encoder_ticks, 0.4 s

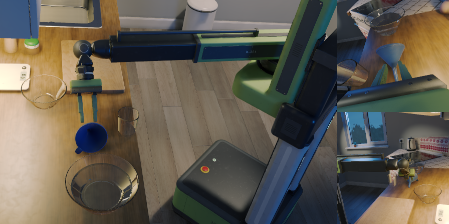R joints -50 305 47 -90 -91, 430 753 70, -57 46 -69, 62 78 0, 36. Torso joints 655. Camera -411 1696 1265, 36 -66 -66, -80 -58 14
1474,305,2579,1019,1015,36,655

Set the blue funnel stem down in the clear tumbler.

1471,305,2568,1020,1016,36,686
